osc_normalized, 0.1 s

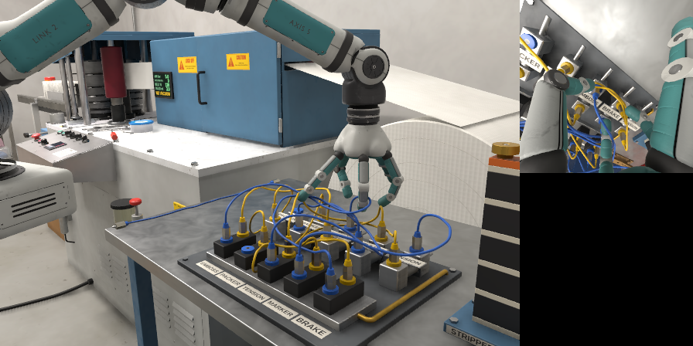R 510 -496 913, 0 0 -100, -54 -84 0, 65, tips 0 -41 143, 113 -37 129, 23 33 143, -24 33 144, -112 -36 130. Base. Camera -288 -756 1189, 82 50 -26, 51 -86 -3

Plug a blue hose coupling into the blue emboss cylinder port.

[0.002, 0.000, 0.056, 0.000, 0.000, 0.000, 0.16, 0.000, 0.000, 0.000, 0.000, 0.000, 0.000, 0.000, 0.000, 0.000, 0.000, 0.000, 0.000, 0.000, 0.000, 0.000, 0.000, 0.000, 0.000]
